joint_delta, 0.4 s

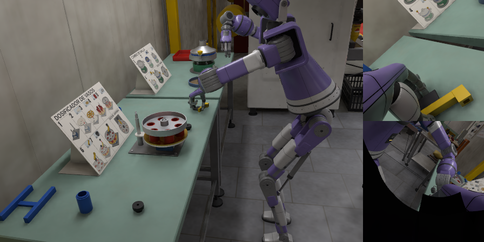R joints 27 73 22 115 118 -102 -57, 327 -331 264, 0 0 -100, 0 100 0, 39, tips 15 20 124, 24 73 126, 6 74 125, -10 40 66. L joints 94 17 -102 100 29 -67 82, 480 -68 18, 0 0 -100, -95 31 0, 37, tips 15 -20 125, 24 -71 126, 6 -71 126, -10 -40 66. Torso joints 441. Base. Camera 164 1513 713, 23 -87 -43, -97 -22 -8

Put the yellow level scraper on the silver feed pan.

R500500500500500500500502t500499500m500501500r500500500 L509503506511510490497484t501486497i499506498m500503498r500500498 B500500500
